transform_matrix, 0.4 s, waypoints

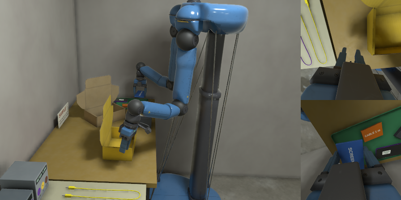R 322 -427 108, 0 -1 -100, 99 -15 0, 74. L 372 438 123, 22 0 -97, -33 -94 -8, 29. Base. Camera 279 1583 798, -2 -94 -34, -100 0 4
right matrix: 0.148 0.989 0.002 0.322 0.989 -0.148 -0.006 -0.427 -0.005 0.003 -1.000 0.108; gripper: 0.074
left matrix: 0.916 -0.333 0.223 0.372 -0.341 -0.940 0.000 0.438 0.209 -0.076 -0.975 0.123; gripper: 0.029
base: 0.000 0.000 0.000

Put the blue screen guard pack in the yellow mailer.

right matrix: 0.120 0.993 -0.002 0.339 0.993 -0.120 -0.003 -0.280 -0.003 -0.002 -1.000 0.114; gripper: 0.072
left matrix: 0.916 -0.333 0.223 0.372 -0.341 -0.940 0.000 0.438 0.210 -0.076 -0.975 0.124
